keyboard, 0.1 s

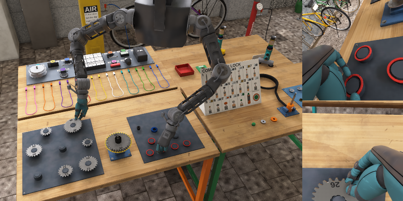R -439 1264 1286, -25 51 -82, 14 86 49, 0, tips 15 43 123, 24 54 125, 6 55 124, -10 40 63. L 85 1292 1072, 0 100 -1, 53 1 85, 23, tips 17 -21 106, 17 -73 108, 6 -43 68, -10 -41 60. Base. Camera 1303, 1 65 76, 100 -2 0

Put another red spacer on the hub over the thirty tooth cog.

R> r4 s1 k3 j1 ring 0 0 -1 L> r6 x15 middle 0 0 -1 ring 0 -1 -2
